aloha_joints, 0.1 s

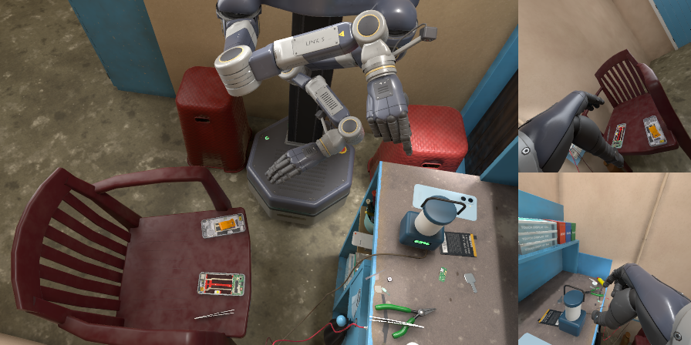R joints -18 110 -72 72 45 -85 96, 481 248 1120, 33 51 -80, 94 -6 35, 32, tips 15 14 125, 15 79 125, 6 43 74, -10 40 66, -22 39 60. L joints -88 57 113 120 17 -94 -92, 399 -17 762, 28 -41 -86, -50 70 -50, 96, tips 15 12 123, 21 -106 124, 4 -106 125, -13 -107 122, -28 -104 102. Torso joints 414. Camera 978 71 1768, -49 -14 -86, -21 98 -4
[-1.532, 0.995, 1.980, 2.093, 0.292, -1.635, -1.611, 1.00, 0.015, 0.012, 0.123, 0.021, -0.106, 0.124, 0.004, -0.106, 0.125, -0.013, -0.107, 0.122, -0.028, -0.104, 0.102, -0.320, 1.917, -1.263, 1.254, 0.780, -1.476, 1.667, 0.33, 0.015, 0.014, 0.125, 0.015, 0.079, 0.125, 0.006, 0.043, 0.074, -0.010, 0.040, 0.066, -0.022, 0.039, 0.060, 0.414]

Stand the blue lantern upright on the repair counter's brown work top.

done
